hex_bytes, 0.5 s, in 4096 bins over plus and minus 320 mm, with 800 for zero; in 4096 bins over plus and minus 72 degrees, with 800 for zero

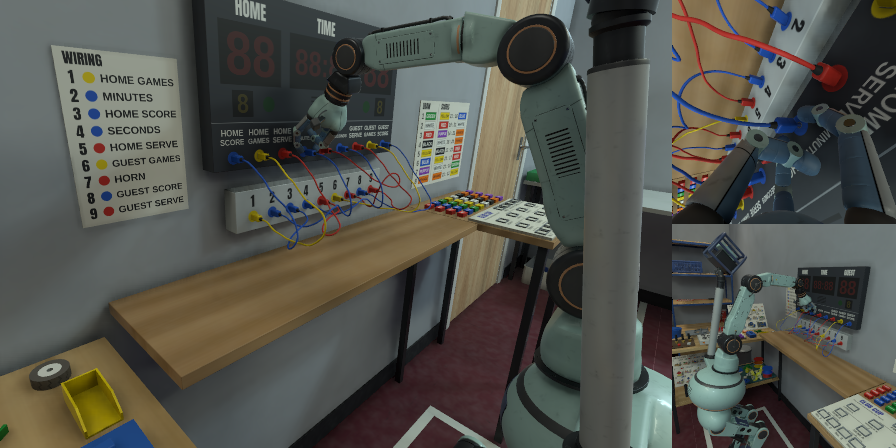R -56 129 961, -37 85 38, -60 -52 61, 38, tips 0 28 103, 24 13 145, -24 12 146. Base. Camera 1262, 1 32 95, 100 -5 0

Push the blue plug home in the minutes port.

7FA7AC7D682E81D7D2BBA800800800800800800806800805800800800
